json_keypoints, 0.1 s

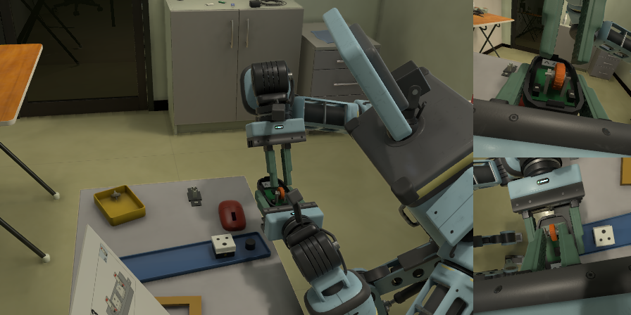R 497 123 186, -6 50 -87, 99 14 1, 18. L 501 100 137, 14 -99 0, -99 -14 -2, 60. Camera 732 998 734, -14 -86 -48, -99 15 3
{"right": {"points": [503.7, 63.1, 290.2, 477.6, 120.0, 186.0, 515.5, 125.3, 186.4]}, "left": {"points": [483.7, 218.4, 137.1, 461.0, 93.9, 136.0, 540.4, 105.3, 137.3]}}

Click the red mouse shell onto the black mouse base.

{"right": {"points": [511.0, 51.2, 302.3, 485.1, 108.2, 198.1, 523.0, 113.3, 198.5]}, "left": {"points": [483.5, 218.6, 137.4, 465.8, 94.9, 136.4, 535.2, 104.8, 137.5]}}
